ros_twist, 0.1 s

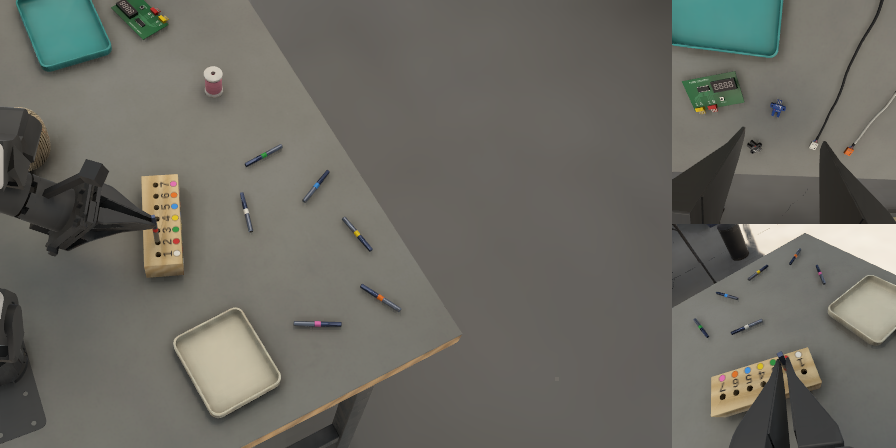R 285 -220 92, 74 -33 -58, -41 -91 1, 6. L 398 298 121, -2 2 -100, 5 100 2, 75. Camera 208 -768 1068, 27 41 -87, 91 -40 9

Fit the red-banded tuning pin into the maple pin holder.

right_twist: {linear: {x: 0.002, y: 0.004, z: -0.014}, angular: {x: 0.00, y: 0.00, z: 0.00}}
right_gripper: {position: 0.000}
left_twist: {linear: {x: 0.000, y: 0.000, z: 0.000}, angular: {x: 0.00, y: 0.00, z: 0.00}}
left_gripper: {position: 0.075}
